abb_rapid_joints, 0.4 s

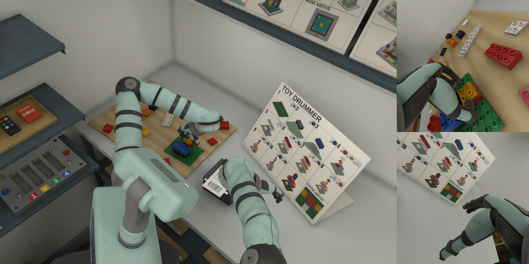R joints 145 32 -95 101 -114 89 -107, 461 86 186, 0 0 -100, 100 0 0, 81, tips 13 -10 103, 18 89 104, 3 90 105. L joints 45 114 -43 123 -136 132 -67, 326 494 41, 0 -1 -100, 66 -75 1, 22, tips 13 -15 91, 14 -62 92, 5 -37 53. Torso joints 159. Base. Camera 134 -477 1140, 16 67 -73, 98 -22 1
T_ROB_R: MoveAbsJ [144.6,32.2,-94.8,100.7,-113.6,89.0,-107.4], vmax, fine, tool0;
T_ROB_R: g_MoveTo 80.6;
T_ROB_R: Set_thumb [12.6,-10.3,103.3];
T_ROB_R: Set_index [17.8,89.0,104.3];
T_ROB_R: Set_middle [3.4,89.6,105.3];
T_ROB_L: MoveAbsJ [45.0,113.5,-42.6,123.0,-136.3,131.7,-67.0], vmax, fine, tool0;
T_ROB_L: g_MoveTo 22.3;
T_ROB_L: Set_thumb [13.2,-14.6,91.2];
T_ROB_L: Set_index [13.7,-61.5,91.6];
T_ROB_L: Set_middle [5.1,-37.5,53.0];
Set_torso [159.0];
Set_base [0.0,0.0,0.0];

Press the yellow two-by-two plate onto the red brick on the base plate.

T_ROB_L: MoveAbsJ [45.5,113.9,-41.6,122.8,-136.7,133.6,-68.8], vmax, fine, tool0;
T_ROB_L: g_MoveTo 12.6;
T_ROB_L: Set_thumb [14.4,-20.6,90.6];
T_ROB_L: Set_index [14.9,-54.5,91.7];
T_ROB_L: Set_middle [5.1,-36.7,62.4];
Set_base [-0.1,0.0,0.0];
